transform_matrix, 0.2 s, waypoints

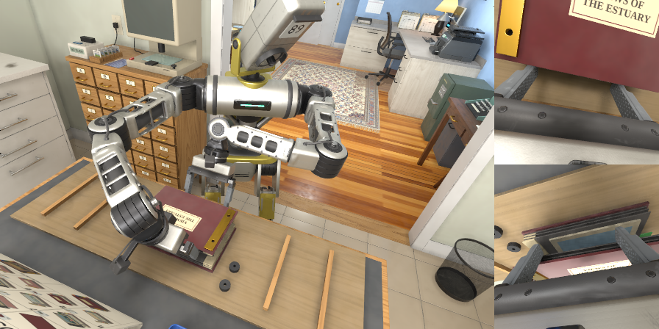R 493 -203 73, -39 18 -91, -43 -90 0, 110. L 341 -131 72, 39 -17 -90, -41 -91 0, 110. Base. Camera 911 -102 626, -80 11 -59, 7 99 9
right matrix: 0.819 -0.426 -0.385 0.493 -0.386 -0.905 0.180 -0.203 -0.425 0.001 -0.905 0.073; gripper: 0.110
left matrix: 0.823 -0.412 0.390 0.341 -0.374 -0.911 -0.174 -0.131 0.427 -0.003 -0.904 0.072; gripper: 0.110
base: 0.000 0.000 0.000

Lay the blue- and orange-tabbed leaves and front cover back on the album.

right matrix: 0.820 -0.415 -0.394 0.491 -0.374 -0.910 0.180 -0.200 -0.433 -0.001 -0.901 0.072
left matrix: 0.815 -0.419 0.400 0.343 -0.377 -0.908 -0.181 -0.132 0.439 -0.003 -0.899 0.072
